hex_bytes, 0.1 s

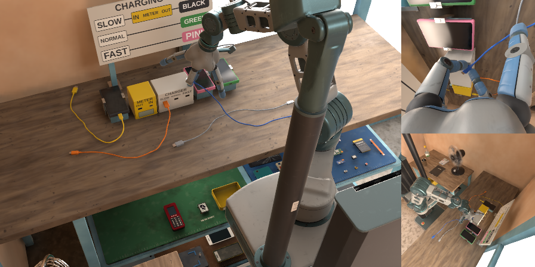R -22 1014 1169, -28 95 12, -39 0 -92, 8, tips 0 -14 157, 110 0 149, 0 13 157, -110 0 149. Base. Camera 1123, 0 74 68, 100 0 0

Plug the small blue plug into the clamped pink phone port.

80680681A80D8007FCFFF800800800800800800800800800800800800800800800
